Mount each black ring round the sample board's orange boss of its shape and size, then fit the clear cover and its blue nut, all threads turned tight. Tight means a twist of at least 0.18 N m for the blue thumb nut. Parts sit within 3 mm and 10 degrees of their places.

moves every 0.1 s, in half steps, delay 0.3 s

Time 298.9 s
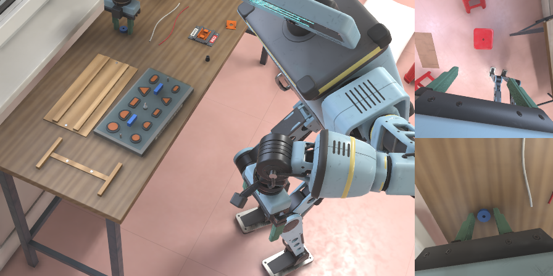C552 R452866648500600500592500460042e520785673 L548795422500600500456500590110e625739415

hold
hold
hold
R502472496500492500500
R503446488500482500500
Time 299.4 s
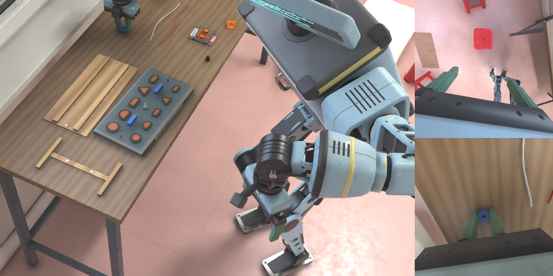C552 R452866648501600500592499460025e520785673 L548795422500600500456500590110e625739415

R508438469500474500500
R511446451500468500500
R514456437500466500500
R518462429500464500500
R520470425500464500500
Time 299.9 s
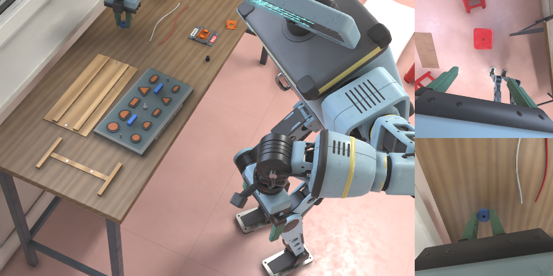C552 R453857645500600500596500472025e522784674 L548795422500600500456500590110e625739415

R520480423500466500500
R520488421500466500500
R522494421498464498500
R522498421498464498500
R520500421498466500500e460484474 Le500498500
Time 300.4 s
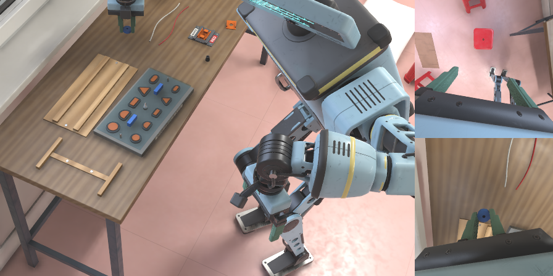C552 R459847623499600501600501508025e517783671 L548795422500600500456500590110e625739415

R519500419498466502500
R520500421500466502500
R524504421500464500500
R522502421498464500500
R522502421498466500500
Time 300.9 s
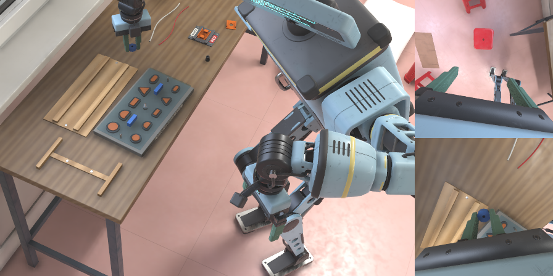C552 R464846601499600500591501541025e506779663 L548795422500600500456500590110e625739415

R519502419500466500500
R521504419500464498500e451486441
R521506419498464498500e454484436
R521506419498466500500
R522510423500466500500
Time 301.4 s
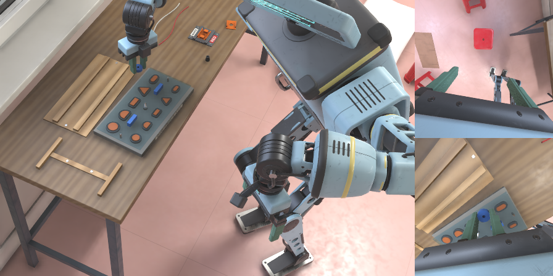C552 R470847579499600500573501569025e493777649 L548795422500600500456500590110e625739415

R516520437500468500500
R511526453498472500500
R507518476498484500500
hold
R500500500
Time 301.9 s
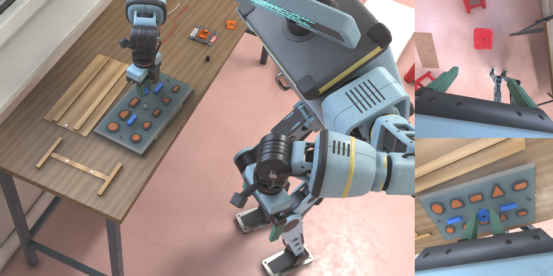C552 R476850560499600500549501587025e484776635 L548795422500600500456500590110e625739415

R500500500500500500500
hold
R498508502
R498516502502500500500
R498518502
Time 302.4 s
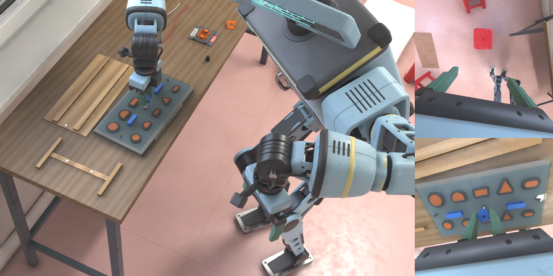C552 R476853557499600499543501590025e483777632 L548795422500600500456500590110e625739415

R498518500
R500516500
R500514500
hold
Re500496500
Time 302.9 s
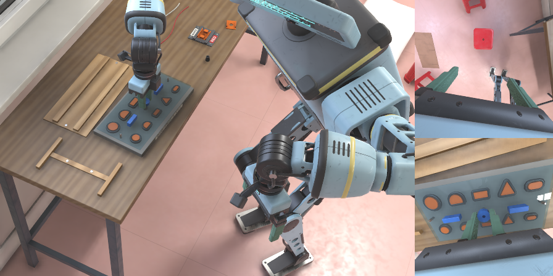C552 R476857557499600500543500590025e482779631 L548795422500600500456500590110e625739415

hold
hold
R500504500500544500500
R500504500500588500500e500504502
R500504500500604500500
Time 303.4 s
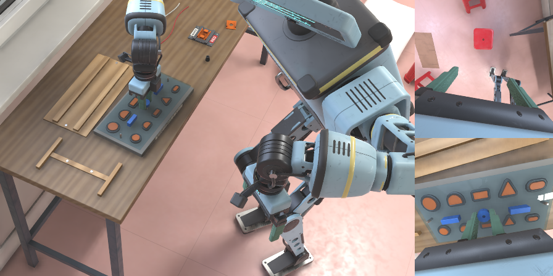C552 R476858557499600500543500590025e482779630 L548795422500600500456500590110e625738415

R500504500500606500500e500504502
R500504500500608500500
R500504500500606500500
R500504500500606500500e500502500
R500504500500606500500
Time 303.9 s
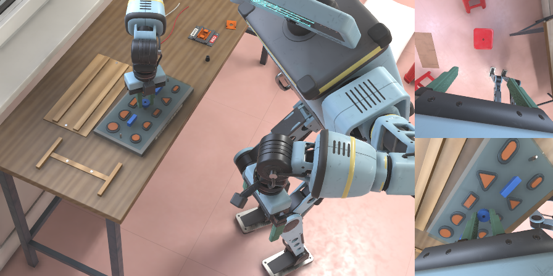C552 R476858557499600500598501521025e482780631 L548795422500600501456500590110e625739415

R500504500500606500500
R500504500500606500500e500506500
R500504500500606500500
R500502500500606500500
R500502500500608500500e500504498
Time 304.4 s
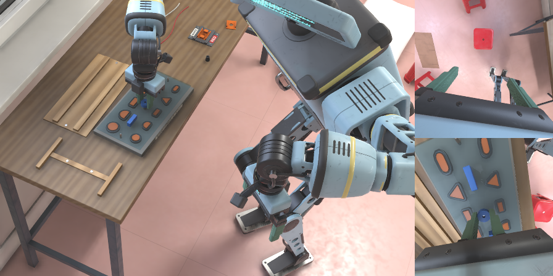C552 R476858557499600500571501429025e483781631 L548795422500600500456500590110e625739415

R500502500500608500500
R500502500500606500500
R500502500500606500500e500502500
R500502500500608500500
R500502500500608500500
